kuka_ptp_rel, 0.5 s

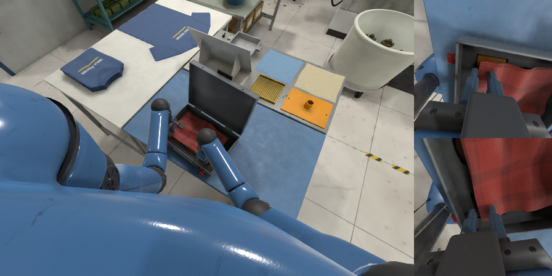R joints -48 17 75 0 -93 -23, 386 128 64, -1 -1 -100, 95 -31 0, 24. L joints 22 9 87 0 -95 51, 463 366 62, 1 0 -100, 95 -31 1, 21. Torso joints 781. Base. Camera 91 22 888, 44 16 -89, 34 -94 0

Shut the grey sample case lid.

R: PTP_REL {A1 -0.02, A2 -0.14, A3 1.68, A4 0.00, A5 -1.54, A6 0.01}
L: PTP_REL {A1 0.01, A2 0.01, A3 1.63, A4 0.00, A5 -1.63, A6 0.00}
L: GRIP(24.3)
